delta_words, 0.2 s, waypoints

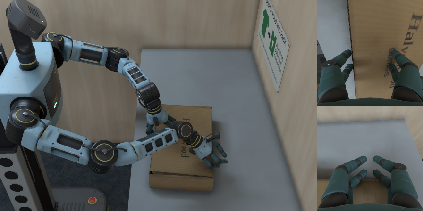R 225 1134 978, 71 71 -4, -6 0 -100, 13, tips 18 -14 131, 19 15 131, -19 14 130, -19 -15 131. L 7 1134 1124, 25 97 -2, 97 -25 -4, 88, tips 18 55 132, 19 -49 133, -19 -50 132, -19 55 133. Base. Camera 1222, -1 66 75, 100 1 0

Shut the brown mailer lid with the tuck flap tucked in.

R down 2 tipaway 0 open 1t500500500i500500500m500501501r500498500 L down 8 tipaway 0 open 4t500501500i500498499m500499499r500501499 B500500500
